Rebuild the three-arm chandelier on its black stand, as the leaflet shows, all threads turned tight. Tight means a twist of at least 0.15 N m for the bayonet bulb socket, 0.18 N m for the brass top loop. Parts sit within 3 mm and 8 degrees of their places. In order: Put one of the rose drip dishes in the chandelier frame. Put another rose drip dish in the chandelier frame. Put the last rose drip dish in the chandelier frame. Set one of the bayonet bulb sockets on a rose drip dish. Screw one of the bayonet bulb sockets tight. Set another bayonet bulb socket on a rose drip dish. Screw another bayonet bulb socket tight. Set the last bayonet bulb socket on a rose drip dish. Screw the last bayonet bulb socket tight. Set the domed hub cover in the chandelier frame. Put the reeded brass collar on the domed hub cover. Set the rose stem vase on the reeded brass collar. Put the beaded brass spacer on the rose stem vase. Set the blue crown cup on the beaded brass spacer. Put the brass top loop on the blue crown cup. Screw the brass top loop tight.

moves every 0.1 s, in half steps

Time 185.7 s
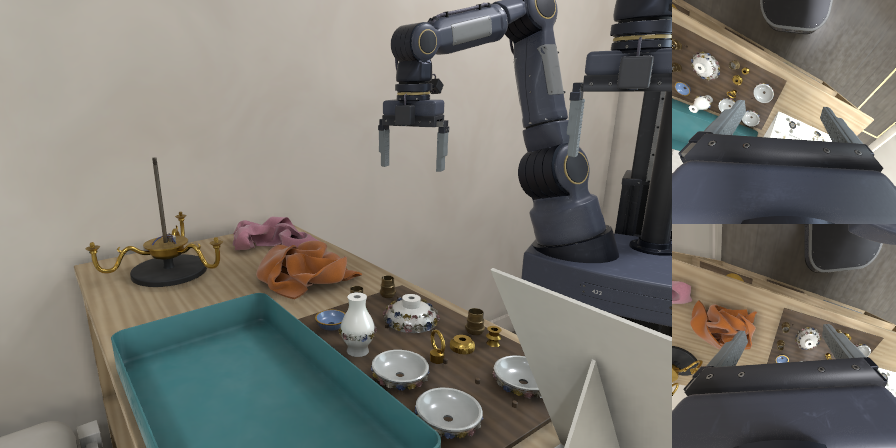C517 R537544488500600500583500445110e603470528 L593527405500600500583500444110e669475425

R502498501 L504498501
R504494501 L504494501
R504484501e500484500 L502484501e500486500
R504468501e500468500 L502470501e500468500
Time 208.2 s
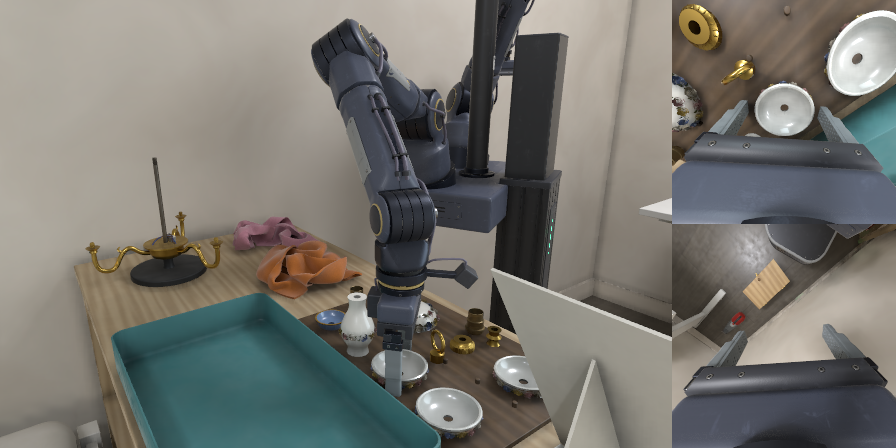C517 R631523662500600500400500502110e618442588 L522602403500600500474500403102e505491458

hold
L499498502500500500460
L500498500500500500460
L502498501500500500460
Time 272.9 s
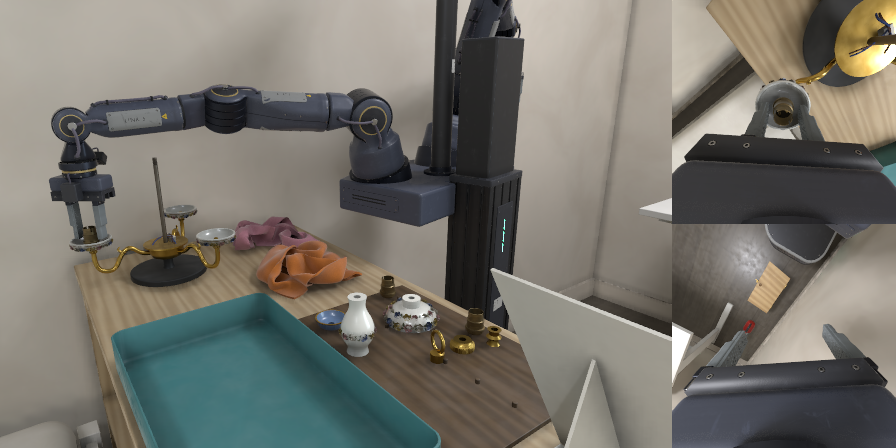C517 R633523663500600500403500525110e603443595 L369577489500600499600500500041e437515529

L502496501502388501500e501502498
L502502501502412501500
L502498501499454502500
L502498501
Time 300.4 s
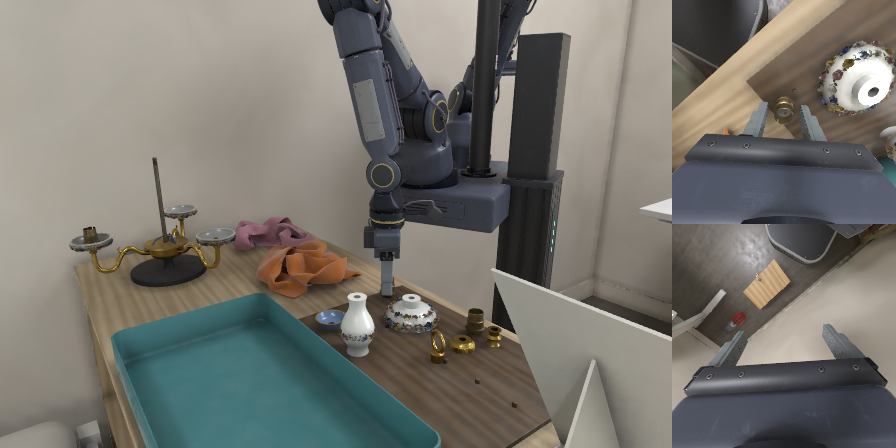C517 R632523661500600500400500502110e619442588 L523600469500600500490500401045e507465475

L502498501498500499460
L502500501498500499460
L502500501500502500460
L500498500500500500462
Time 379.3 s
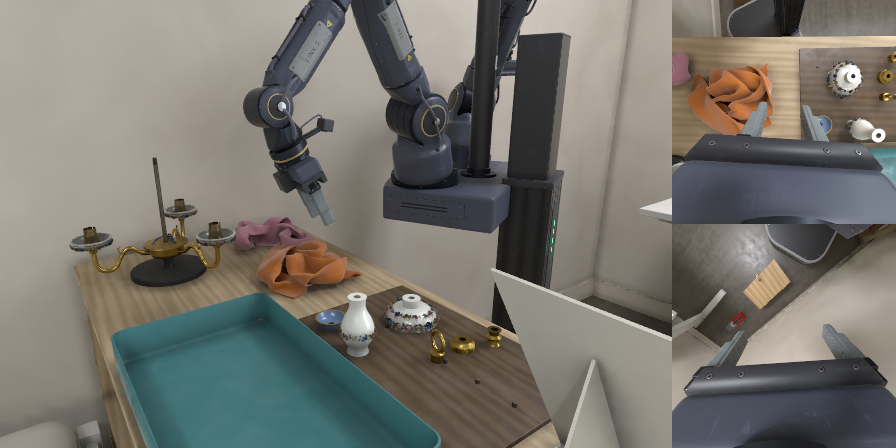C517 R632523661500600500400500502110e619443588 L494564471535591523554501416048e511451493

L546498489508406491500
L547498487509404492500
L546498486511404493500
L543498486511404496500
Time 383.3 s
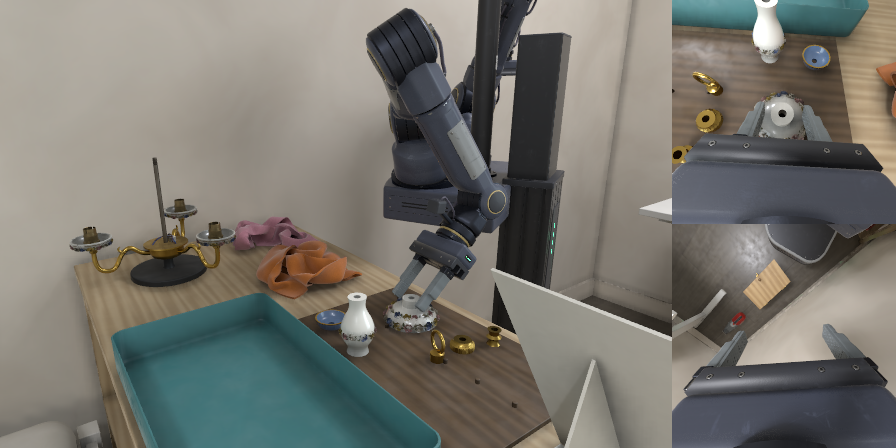C517 R632523661500600500400500502110e619442588 L530595444438569463448500586054e527489451

L500498503500500500460
L502498501500500500460
L500498500500500500460
L499498502500500500460
L499498502500500500465
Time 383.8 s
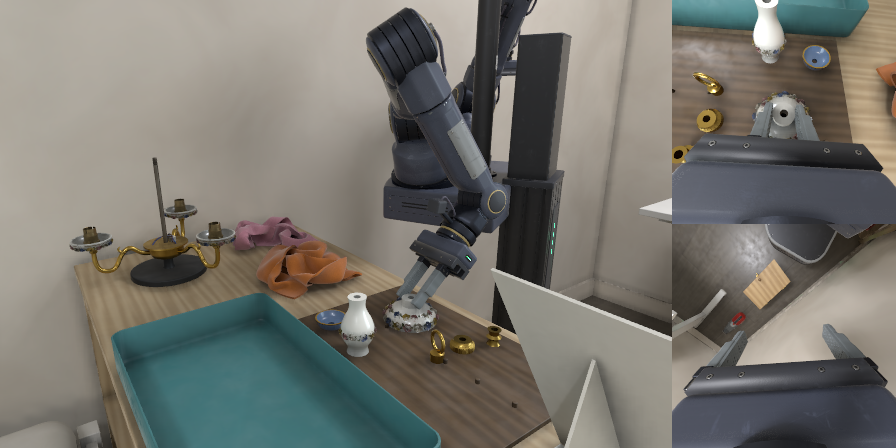C517 R632523661500600500400500502110e619442588 L530595444438569463448500586031e527489451

hold
hold
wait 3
L500476503498500499500
L500450503
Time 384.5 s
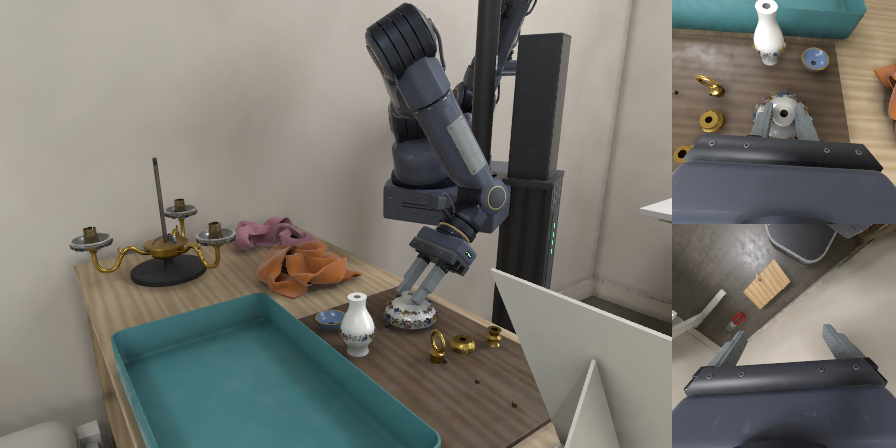C517 R632523661500600500400500502110e619442588 L530592444439570463448500586031e526487452

L499422502
L499404502
L495392496500502500500
L486396486500506500500
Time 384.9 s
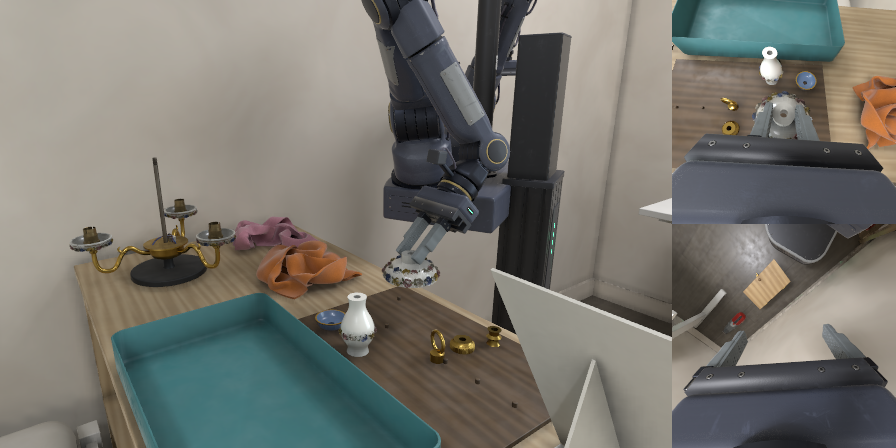C517 R632523661500600500400500502110e619442588 L529571443439570463449500586031e525466465

L461418462500516500500
L438438440499524502500
L412458447499532502500
L397466471500536500500
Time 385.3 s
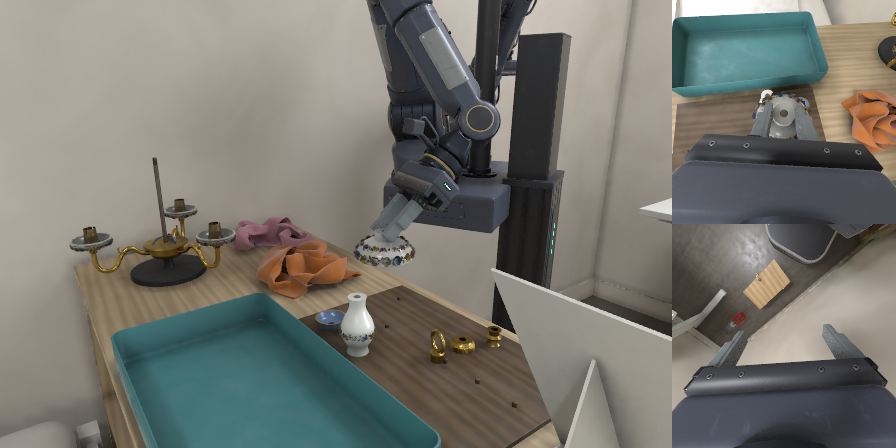C517 R632523661500600500400500502110e619442588 L514560433432570477467500594031e522455478

L389466508500536500500
L387464538499534502500
L396464559499532502500
L399464567500532500500
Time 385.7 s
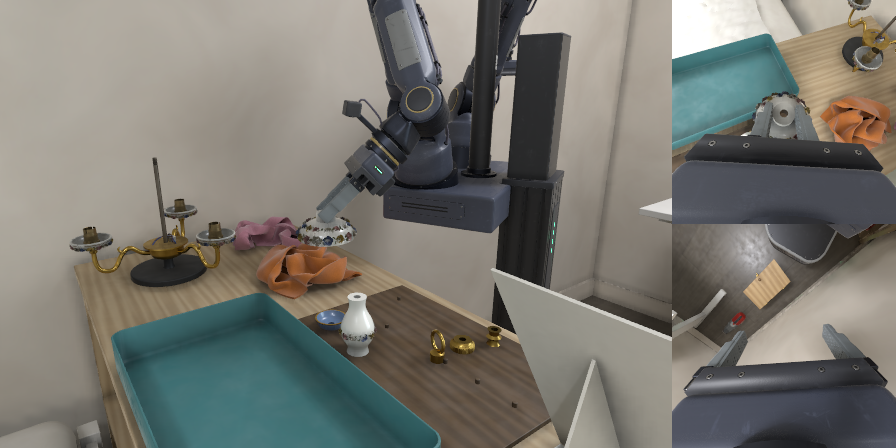C517 R632523661500600500400500502110e619442588 L491552441429570494492500600031e521449488

L403464575500532500500
L409462580500534500500
L415462583502534501500
L414462584502532501500
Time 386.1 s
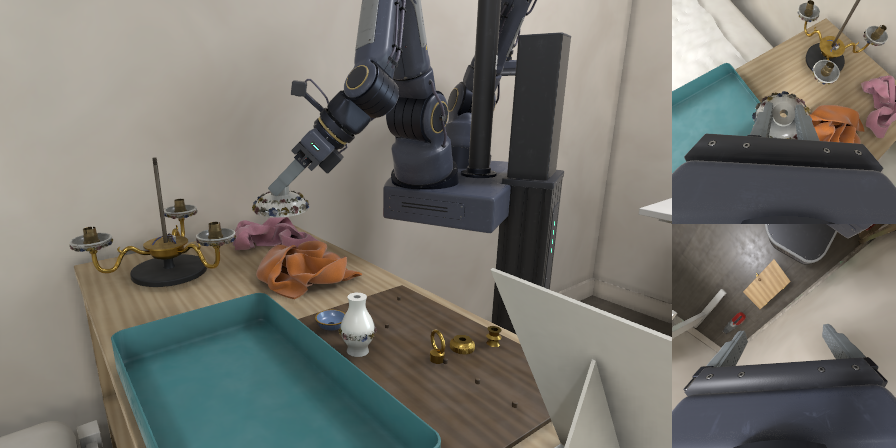C517 R632523661500600500400500502110e619442588 L471545458429570512517500599031e525444497

L414462584500532500500
L415458583499534502500
L417456584499534502500
L419454584500532500500
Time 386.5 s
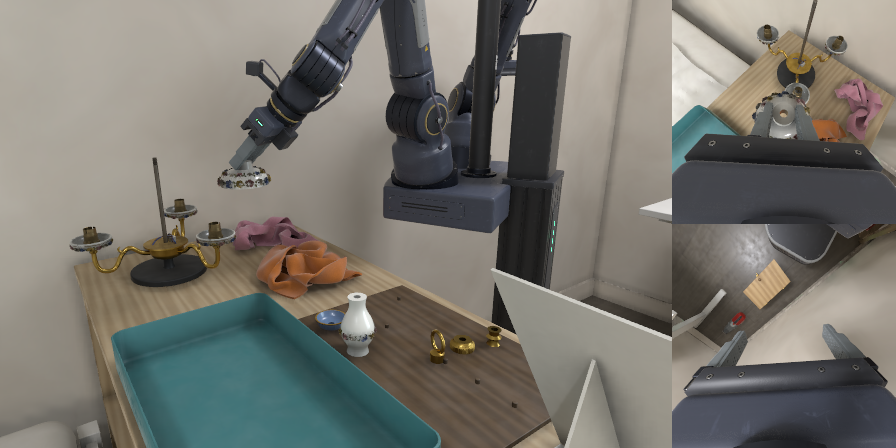C517 R632523661500600500400500502110e619442588 L452536475435570529541501591031e528441501

L421454582502532501500
L419454584502532501500
L416458581500530500500
L410462579500526500500
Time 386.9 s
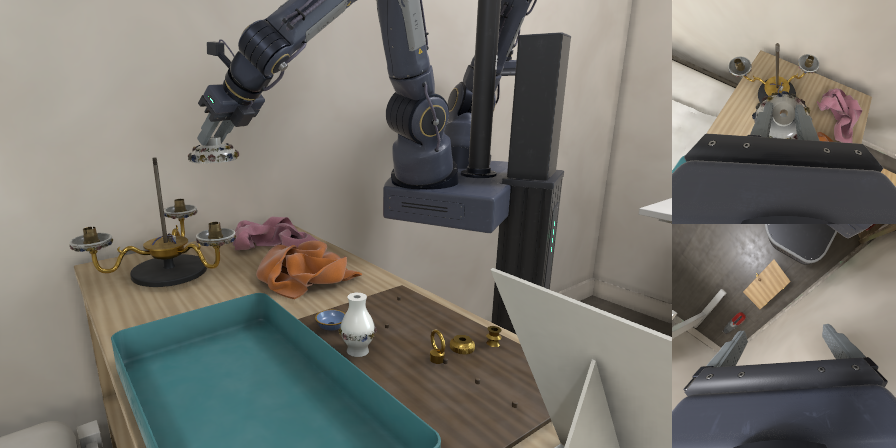C517 R632523661500600500400500502110e619442588 L434527493443570543560500580031e526442500

L404472574502520501500
L401480568502512501500
L397488560e438530487
L395496553499502502500
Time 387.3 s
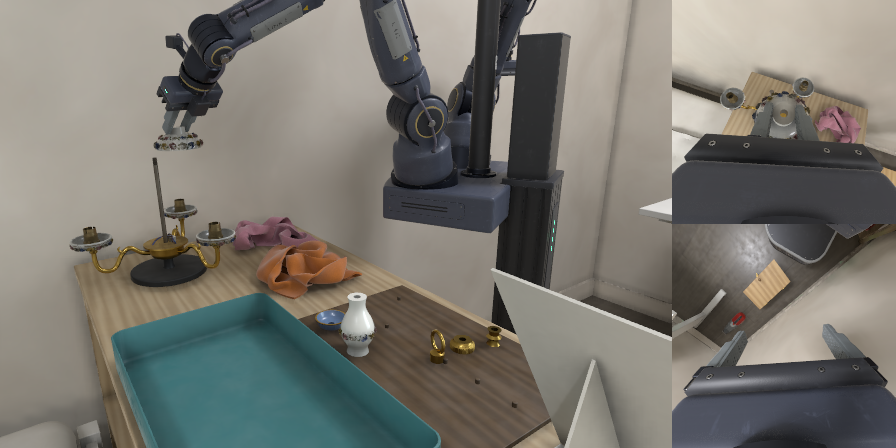C517 R632523661500600500400500502110e619442588 L412524506447570548567499575031e513448497

L409504544
L429508535
L462522518
L486534507
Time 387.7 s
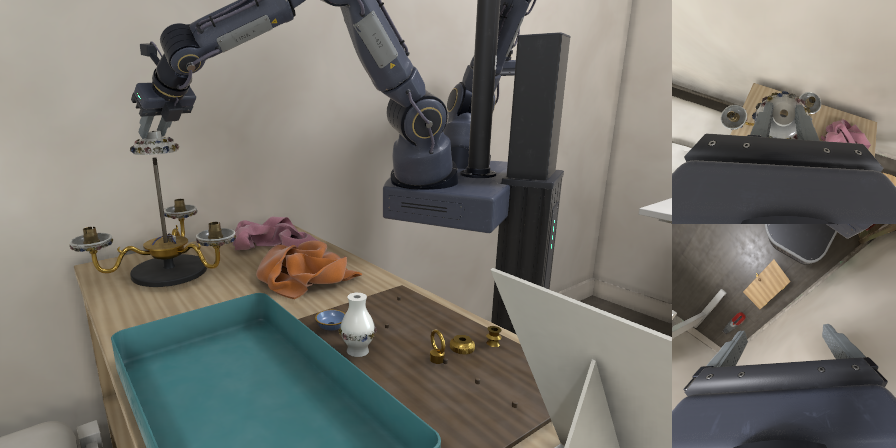C517 R632523661500600500400500502110e619442588 L399528513447570548567500574031e501454497

L500538500
L504534498
L503520497
hold
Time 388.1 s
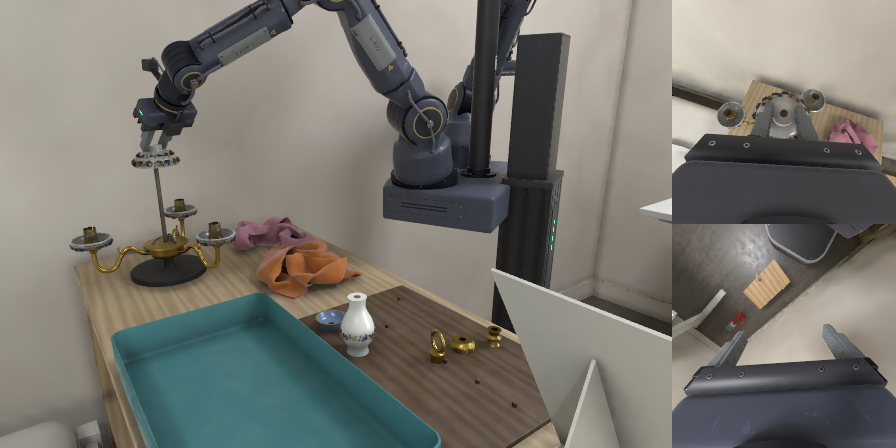C517 R632523661500600500400500502110e619443588 L399534512447570548567500574031e499457496

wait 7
L504498501
hold
hold
hold
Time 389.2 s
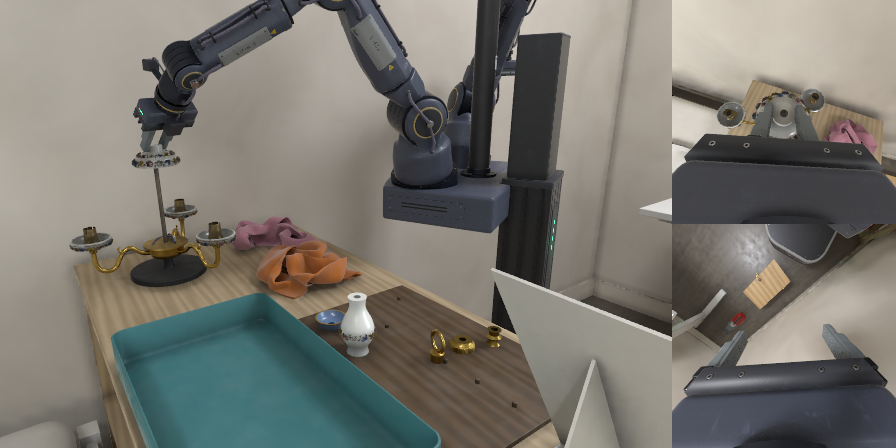C517 R632523661500600500400500502110e619443588 L399534512447570548567500574031e499456496

L501502496
L502506491
L501506493502500501500
L501506498
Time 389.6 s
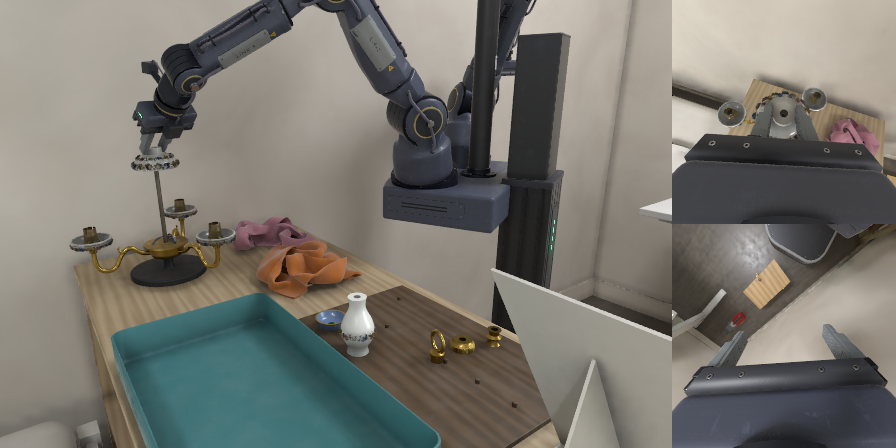C517 R632523661500600500400500502110e619443588 L399535511446569548567500574031e498457496

L502508501
L502508501
hold
hold
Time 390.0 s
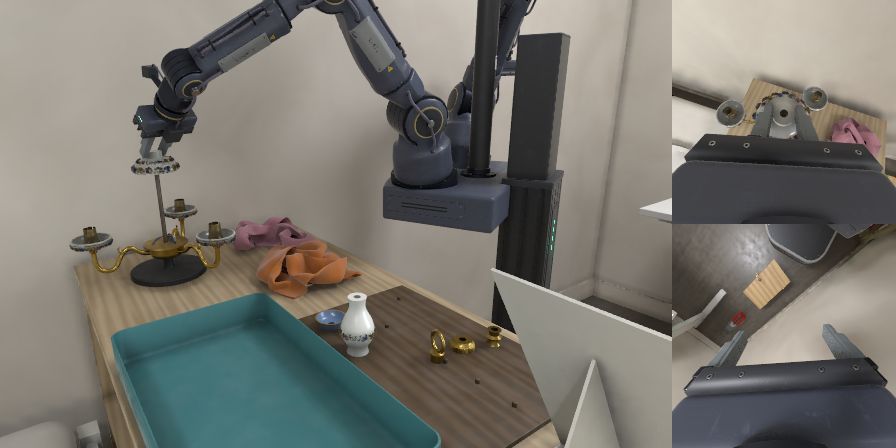C517 R632523661500600500400500502110e619443588 L399537511446569548567500574031e498458495

hold
L503516500
L503536500
L502556501
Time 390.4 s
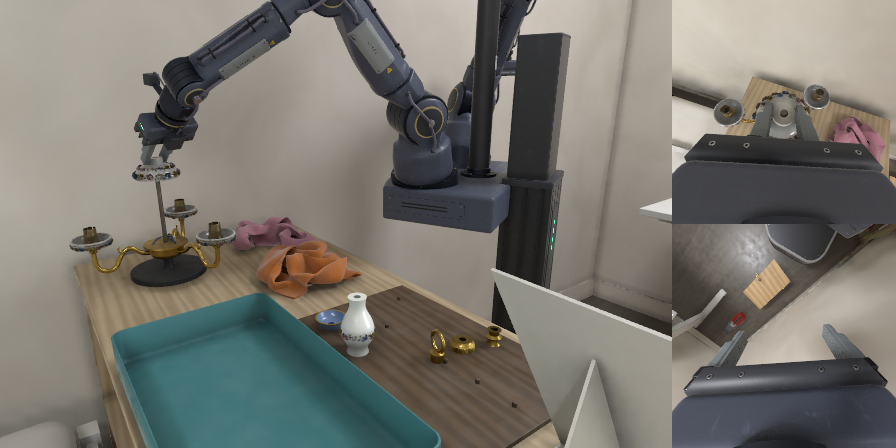C517 R632523661500600500400500502110e619442588 L399542511446569548567500574031e496459494

L502566501
L502566501
L502566501
L503568500
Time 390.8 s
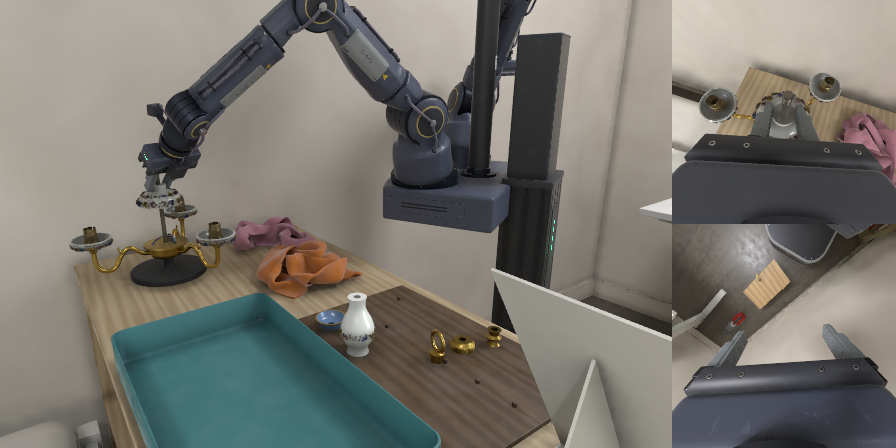C517 R632523661500600500400500502110e619442588 L399557511447569548567500574031e491466491

L504566501
L503566500
L502564501e480544478
L502556501e484540479
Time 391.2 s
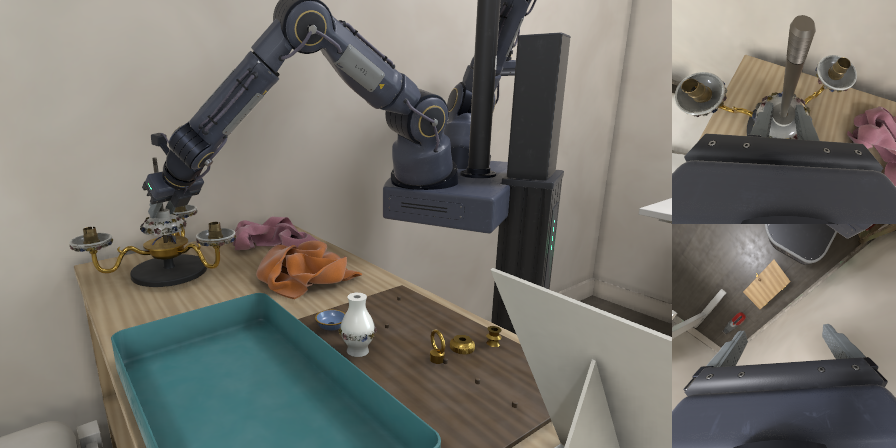C517 R632523661500600500400500502110e619443588 L399572511447569548567500574031e486475487

L503542500
L503526500
L502518501
hold
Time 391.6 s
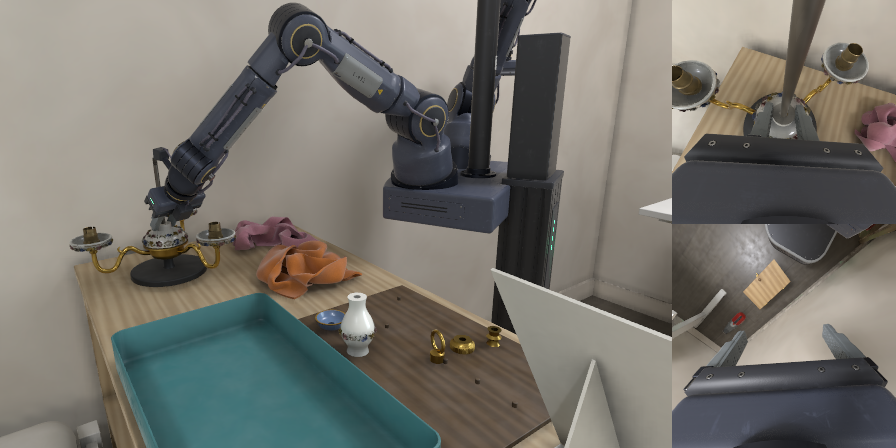C517 R632523661500600500400500502110e619443588 L399578511447569548567500574031e484480485

hold
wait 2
L502498501500500500521
hold
hold
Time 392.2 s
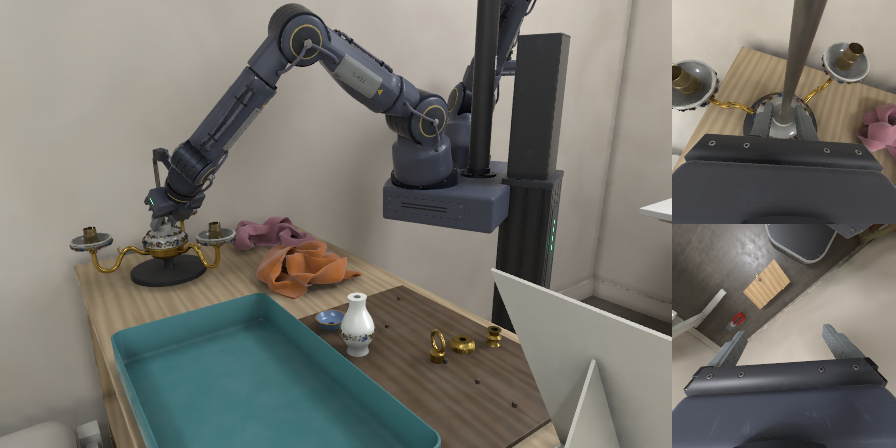C517 R632523661500600500400500502110e619443588 L399578511447570548567500574035e484480485

hold
hold
hold
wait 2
L513484490
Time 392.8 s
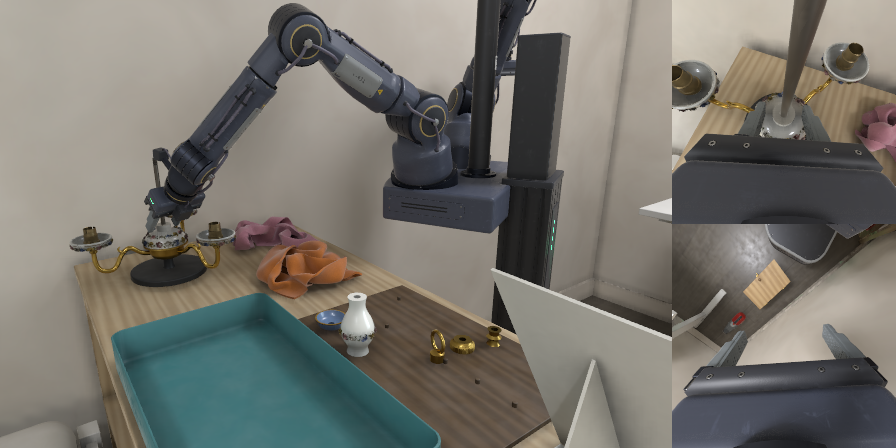C517 R632523661500600500400500502110e619443588 L399578511447569548567500574052e484480485

L528466479
L540450468
L547446459
L559452448
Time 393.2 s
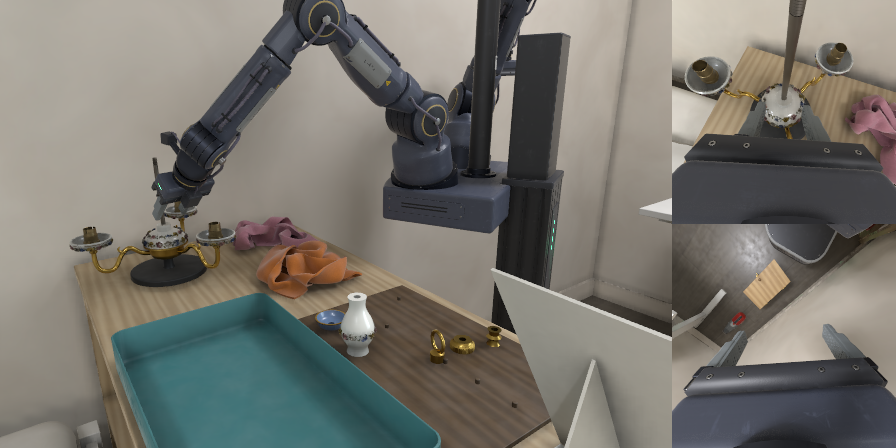C517 R632523661500600500400500502110e619443588 L408568503446569548567500575052e491472483

L569464440
L581478435500496500500
L591488435500490500500
L601494439500482500500
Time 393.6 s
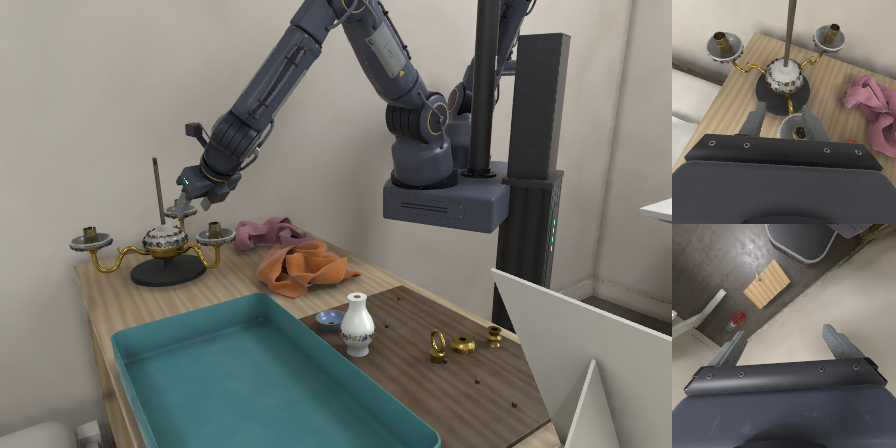C517 R632523661500600500400500502110e619443588 L426564489444569545562500578052e503463481

L606498442500476500500
L603498445500476500500
L604498444501476498500
L607500444501474498500
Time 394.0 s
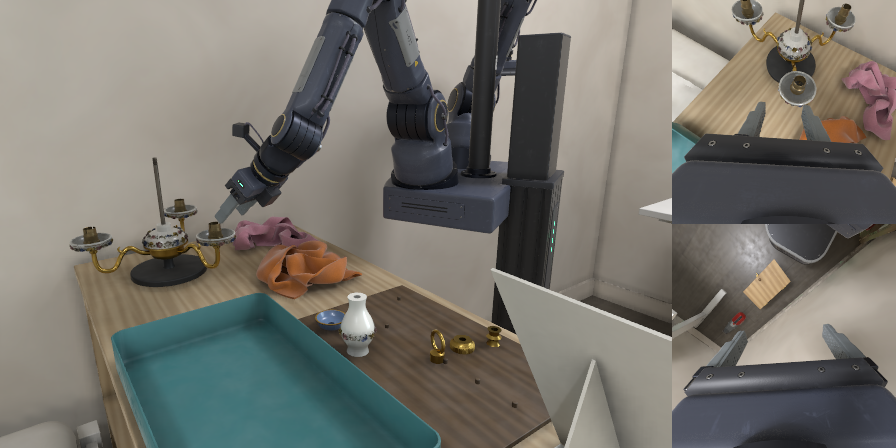C517 R632523661500600500400500502110e619443588 L449563477436569534547500589052e516455482

L605500447500474500500
L606500445498474499500
L607500444498474499503e533486501
L603500445500476500500e529492496
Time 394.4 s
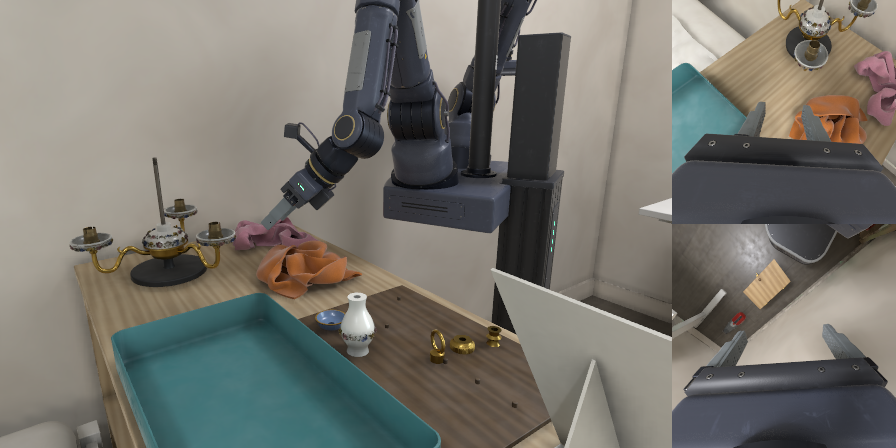C517 R632523661500600500400500502110e619442588 L472563465431569520528501596052e523451483

L604500444500474500500
L604500444501474498500
L607498444501474498500
L607500444500474500500e501514480
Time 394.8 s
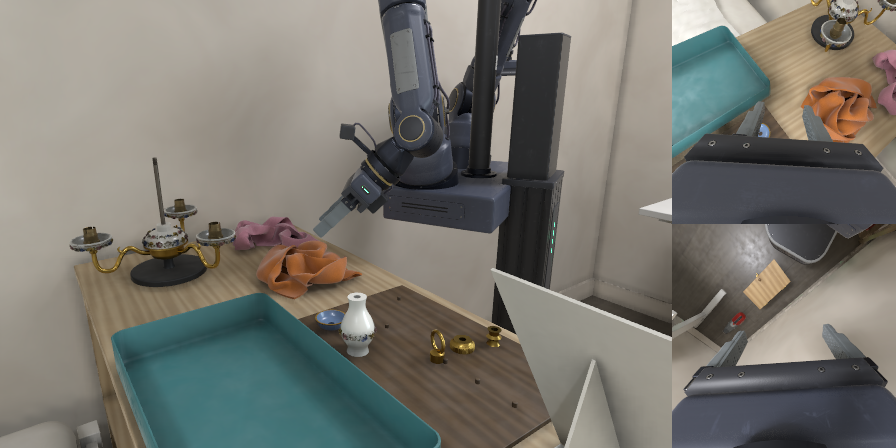C517 R632523661500600500400500502110e619443588 L495563453428570507509500600055e527451482

L607500444500474500500e496520473
L606500442500474500500e497526466
L606500442500474500500e498532459
L607500444500474500500e500538453
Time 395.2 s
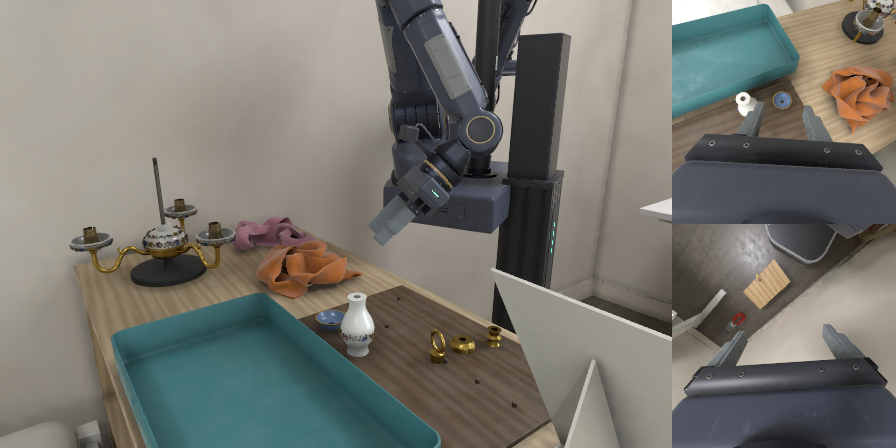C517 R632523661500600500400500502110e619443588 L518563441428569492489500599055e527457475

L607498444500474500500e504544449
L608500442500474500500e507552445
L603506445500476500500e515556445
L595522452498478499500e518568442
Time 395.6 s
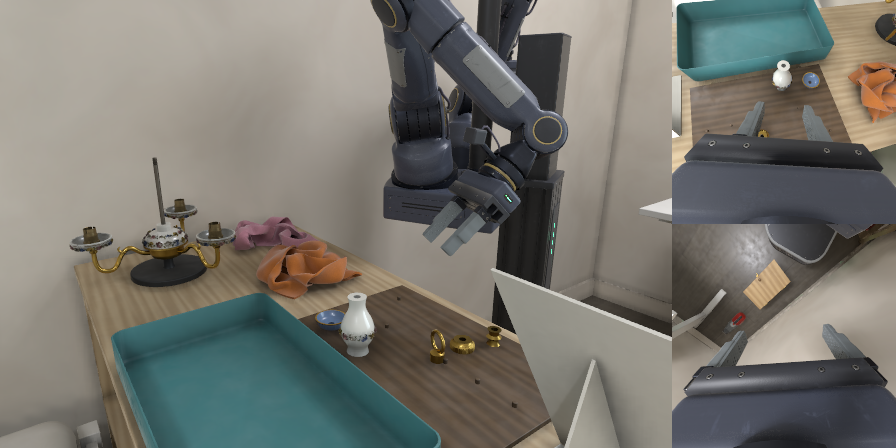C517 R632523661500600500400500502110e619443588 L542564428431569480471499596055e529467463

L584542458498480499500e520578439
L556562471500484500500e524578447
L534576481500490500500
L514582493e512576463
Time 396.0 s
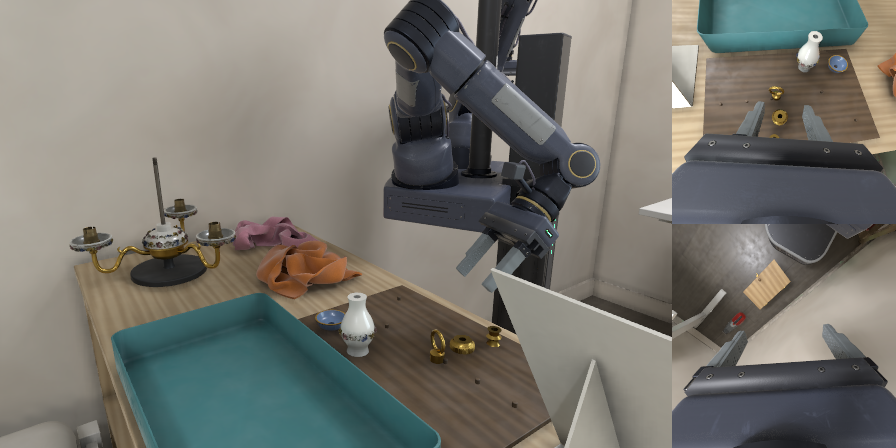C517 R633523661500600500400500502110e619443588 L553578423433569473462499593055e534484452

L504584501e500584466
L499568502e499568476
L499546502498498499500
L500524503
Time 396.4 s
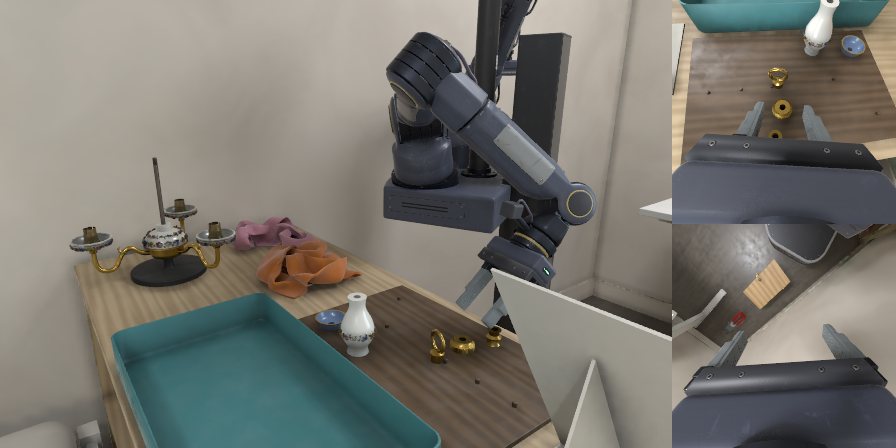C517 R632523661500600500400500502110e619442588 L553592423433569473462500592055e535498446

hold
hold
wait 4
L497498503
L495498503
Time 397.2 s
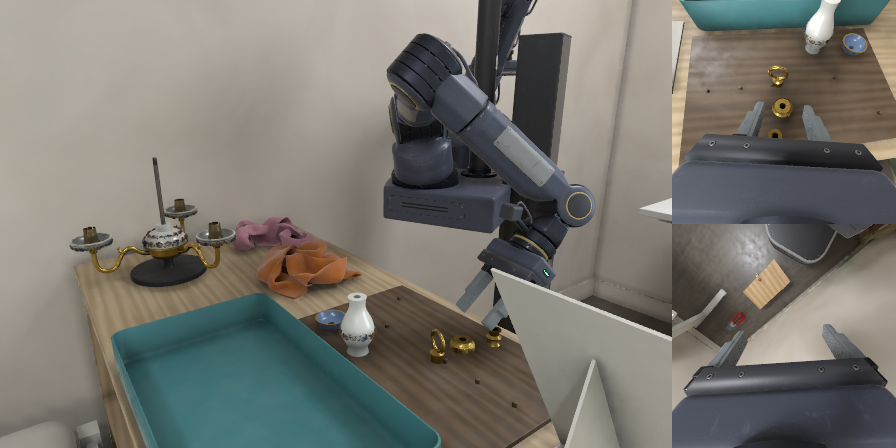C517 R632523661500600500400500502110e619442588 L553592423434570472462500592055e535498446

hold
hold
hold
L494510498
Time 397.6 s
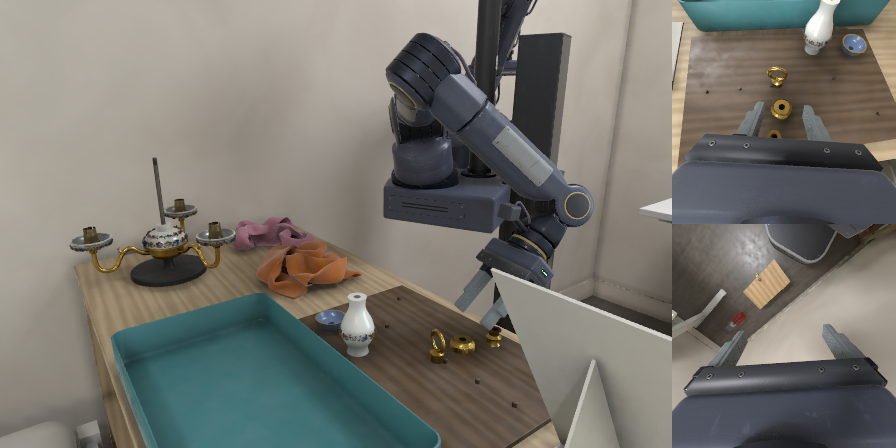C517 R632523661500600500400500502110e619442588 L552592423434570472462500592055e534498446

L487524494
L480534493
L480538493
L483534496
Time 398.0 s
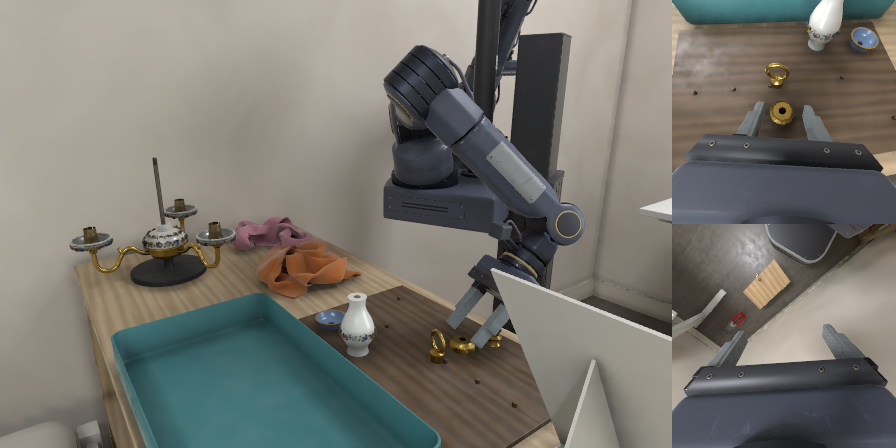C517 R632523661500600500400500502110e619442588 L549600421433569473462500592055e533502445

L485526496
L493514499
L499504502500500500500
hold
L499498502500500500460
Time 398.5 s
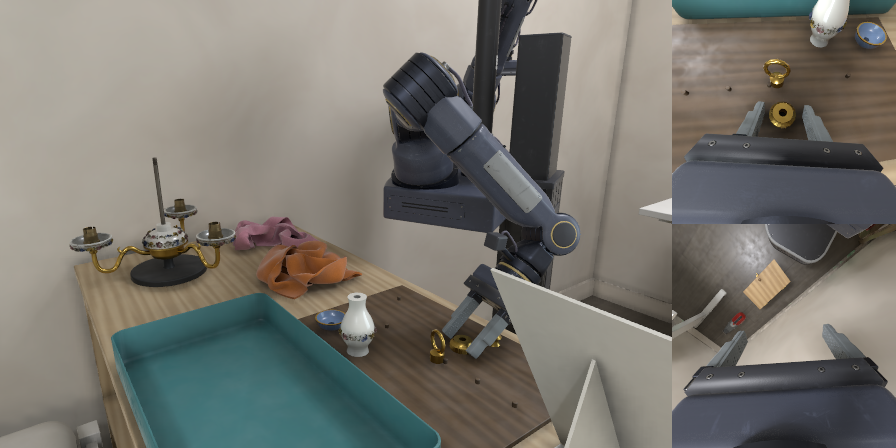C517 R632523661500600500400500502110e619442588 L547603420433569473462500592055e533505445

L499498502500500500460
L499498502500500500460
L499498502500500500460
L499498502500500500464
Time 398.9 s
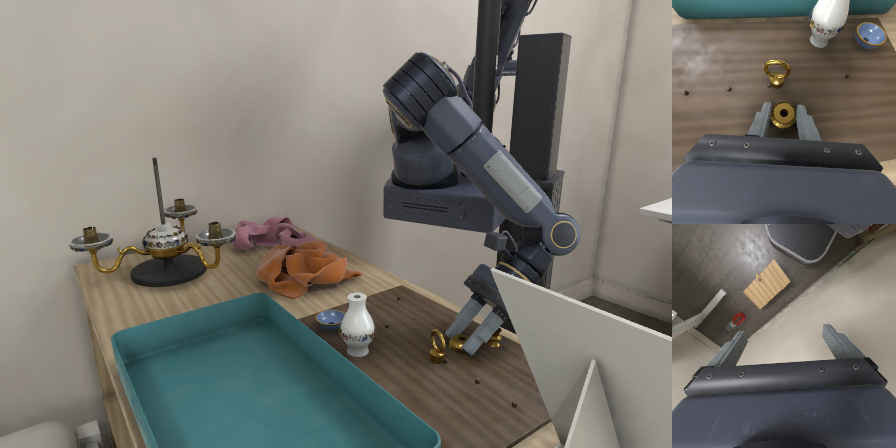C517 R632523661500600500400500502110e619442588 L547602420433569473462500592035e533505445

hold
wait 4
L500476503
L500452503
L500424503
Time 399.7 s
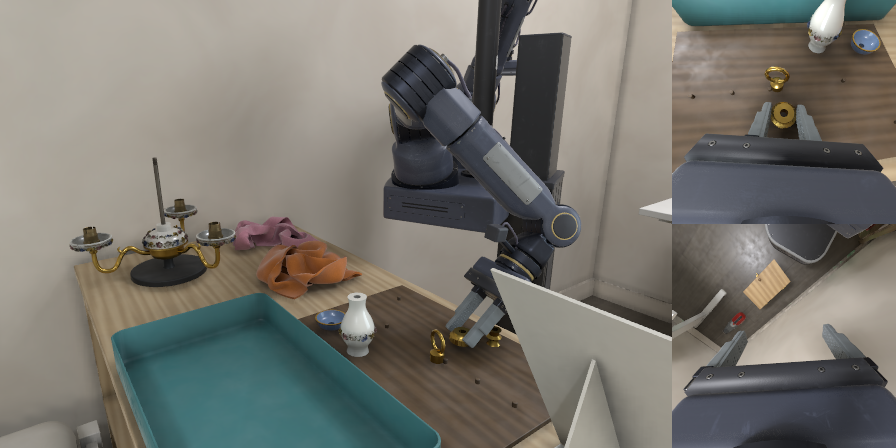C517 R632523661500600500400500502110e619442588 L547598420433569473462500592035e532501446

L499404502e482430524
L495394503e479424532
L486394507500504500500
L457412517499510502500
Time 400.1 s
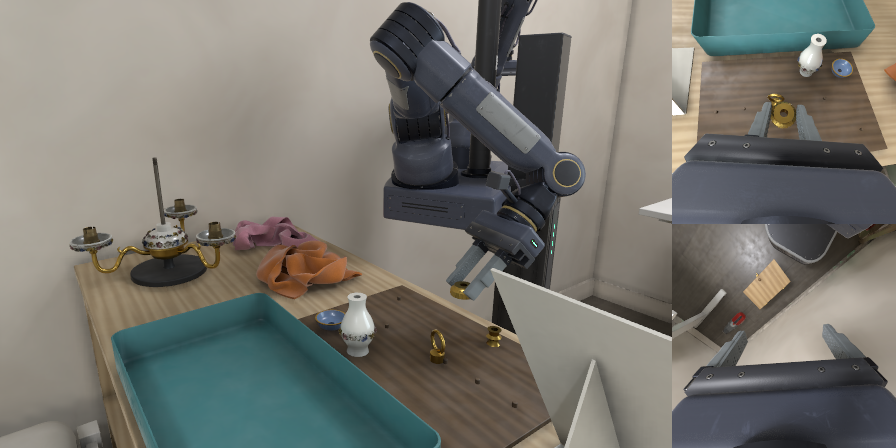C517 R632523661500600500400500502110e619443588 L546576421433570473462500593035e528485452

L424430528499518502500
L402450536500522500500
L391462537500524500500
L388468537500526500500
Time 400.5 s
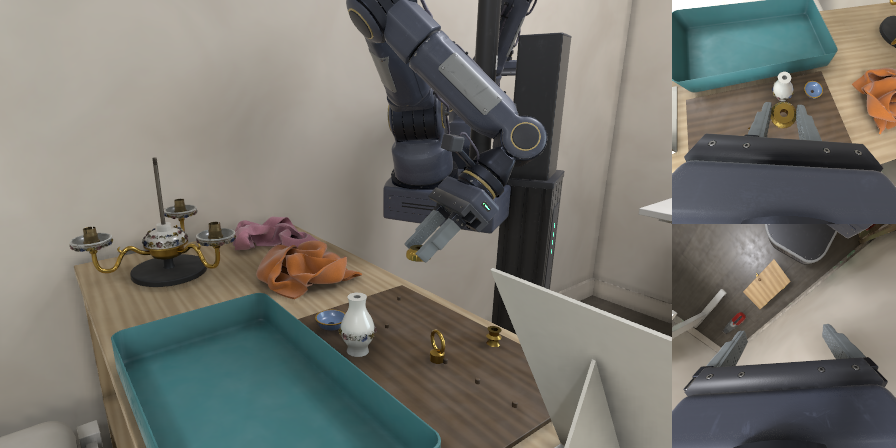C517 R632523661500600500400500502110e619443588 L527565427430569483476500597035e519470465

L385468537500526500500
L386468543500526500500
L391468549500526500500
L394466558500526500500
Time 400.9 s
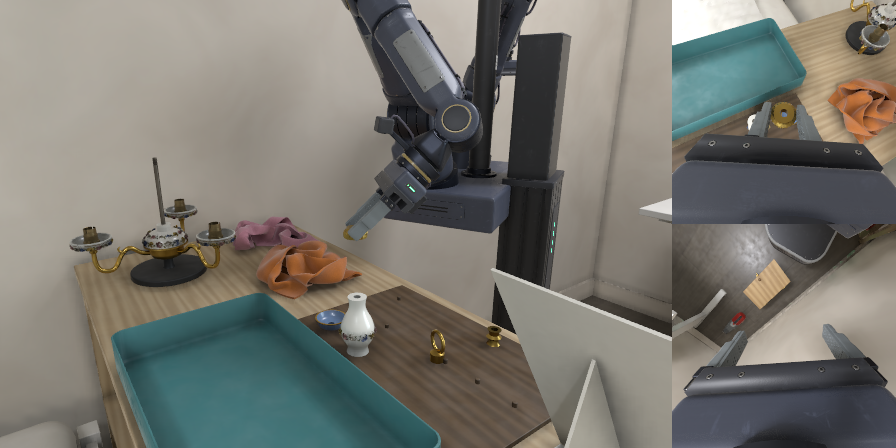C517 R632523661500600500400500502110e619443588 L502558436428570497496500600035e514458479

L400468563500526500500
L401468571500526500500
L407470573500526500500
L409470575502526501500
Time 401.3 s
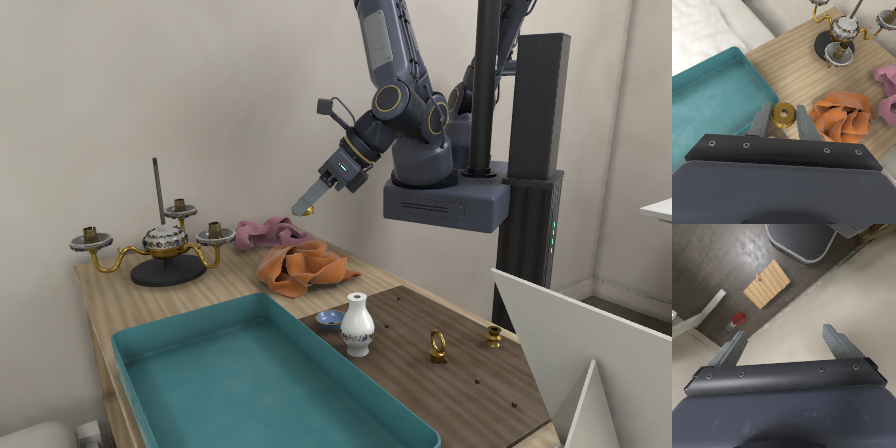C517 R632523661500600500400500502110e619443588 L481552450429570511515500599035e517449492

L409468575502524501500
L409468575500524500500
L409468575499526502500
L409466578499526502500
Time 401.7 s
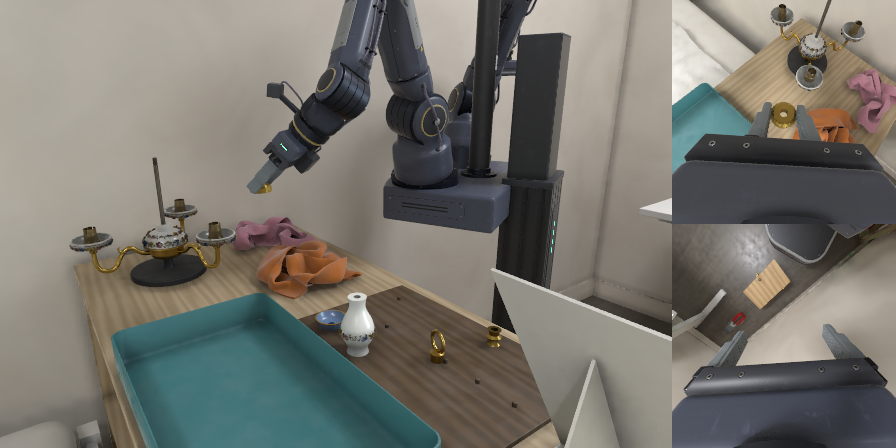C517 R632523661500600500400500502110e619443588 L461545466432570524534500594035e521445498

L411466575500524500500
L413466576500524500500
L413466576502524501500
L413466576502526501500
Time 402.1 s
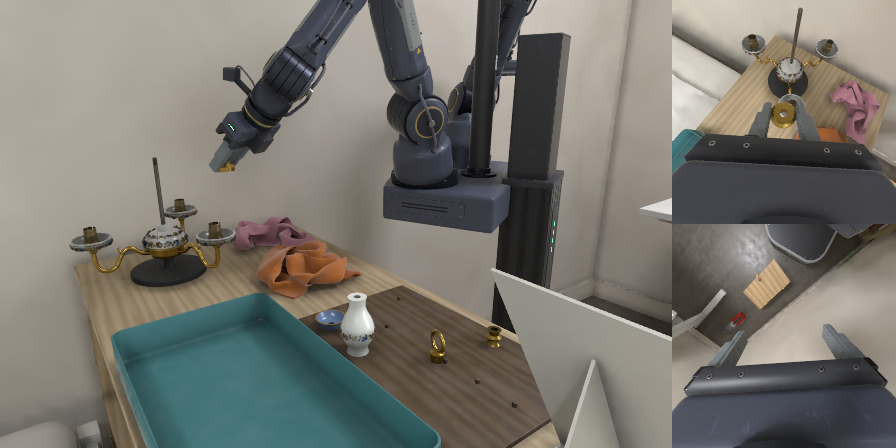C517 R632523661500600500400500502110e619443588 L441538482438570536550500586035e520444500

L411466575500526500500
L410470573500520500500
L408474572500516500500
L404482568500512503500
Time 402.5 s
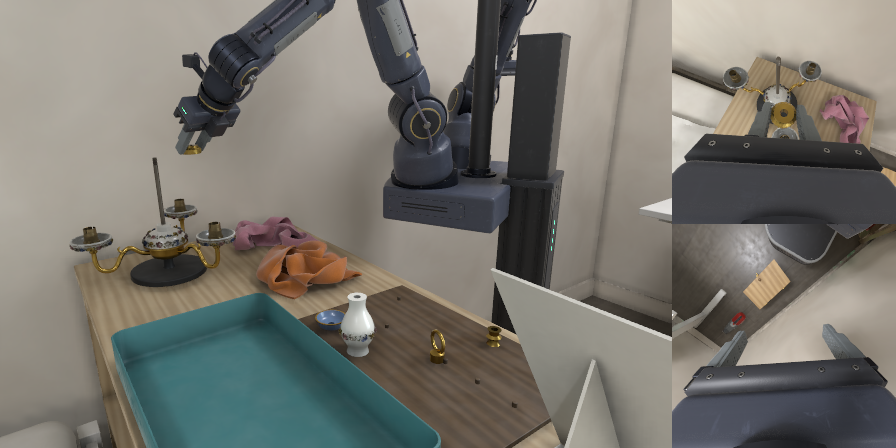C517 R632523661500600500400500502110e619443588 L422532498445570546564500577035e512447501

L401490566500506503500
L410496558
L425500546
L453512528
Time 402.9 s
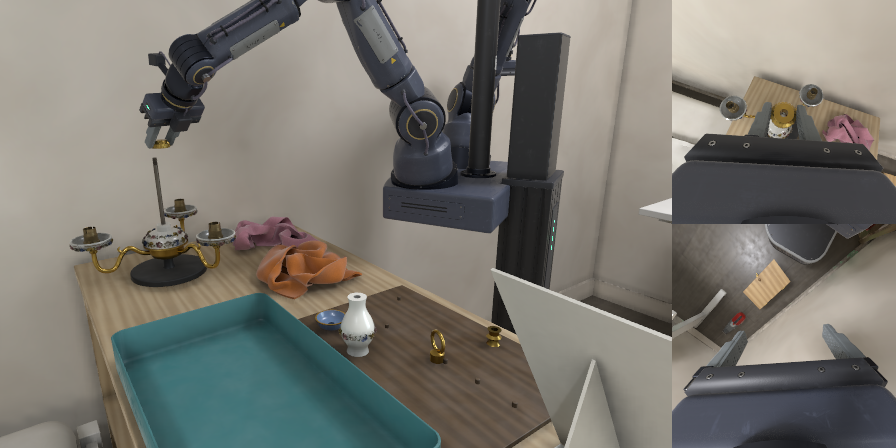C517 R632523661500600500400500502110e619443588 L402531510446570547566500575035e499453504

L478522513
L495514503
L501504498500500500500
hold
